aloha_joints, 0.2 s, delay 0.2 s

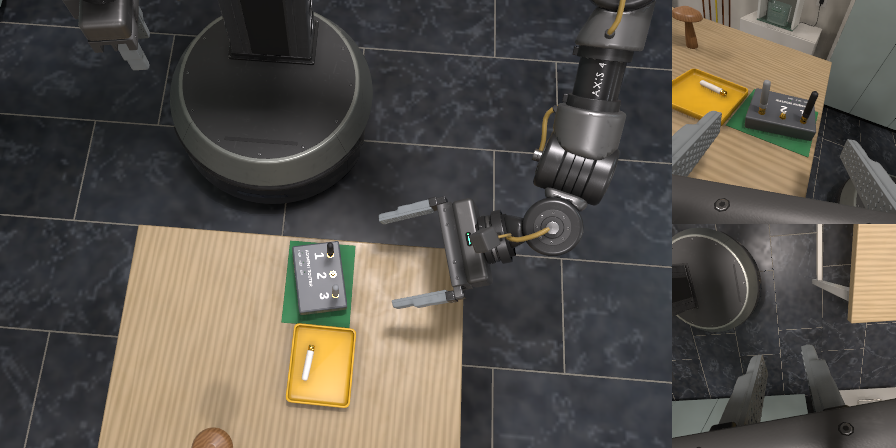R joints 123 5 -104 110 -68 27 97, 429 -28 257, -1 0 -100, 99 16 -1, 33. L joints 79 49 -121 64 13 57 -106, 625 310 83, 19 -91 -37, -98 -21 0, 110. Torso joints 715. Camera 838 245 910, -30 -2 -95, -8 100 0
[1.382, 0.856, -2.120, 1.119, 0.236, 0.987, -1.858, 1.00, 2.138, 0.089, -1.812, 1.925, -1.187, 0.470, 1.701, 0.30, 0.715]

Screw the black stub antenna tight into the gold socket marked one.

[1.390, 0.869, -2.122, 1.115, 0.233, 1.006, -1.858, 1.00, 2.138, 0.089, -1.812, 1.925, -1.188, 0.470, 1.702, 0.30, 0.715]
